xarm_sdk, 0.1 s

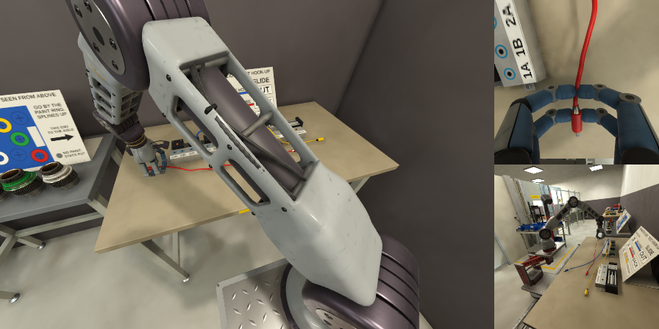R 813 365 45, 8 -10 -99, -99 14 -10, 0, tips 19 -8 128, 18 7 129, -18 11 127, -18 -13 128. Base. Head -17 46. Camera 284 166 532, 67 -21 -72, -30 -95 0
arm.set_servo_cartesian([813.4, 364.6, 45.1, -174.4, -5.1, -98.3])
arm.set_gripper_position(0)
arm.move_thumb(19.1, -7.7, 128.2)
arm.move_index(18.4, 6.8, 128.7)
arm.move_middle(-18.4, 11.5, 127.1)
arm.move_ring(-18.4, -12.8, 128.3)
base.move(0.0, 0.0, 0.0)
head.move(-17.3, 45.8)

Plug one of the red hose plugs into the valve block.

arm.set_servo_cartesian([819.6, 356.5, 65.4, -170.1, -11.5, -93.5])
arm.move_thumb(18.2, 12.0, 113.7)
arm.move_index(18.4, -22.8, 102.2)
arm.move_middle(-18.4, -17.1, 105.8)
arm.move_ring(-18.4, 17.2, 105.2)
base.move(0.0, 0.2, 0.0)
head.move(-17.4, 45.8)
